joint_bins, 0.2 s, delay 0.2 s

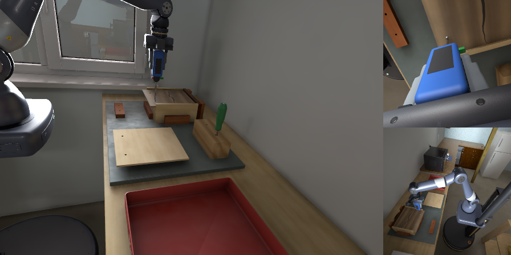R joints -21 41 62 1 77 110, 560 196 257, 0 1 -100, 100 1 0, 42. Torso joints 591. Base. Camera 357 -726 454, 36 82 -44, 93 -34 14

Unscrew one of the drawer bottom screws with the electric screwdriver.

128 128 127 128 129 128 74 128 128 128 128
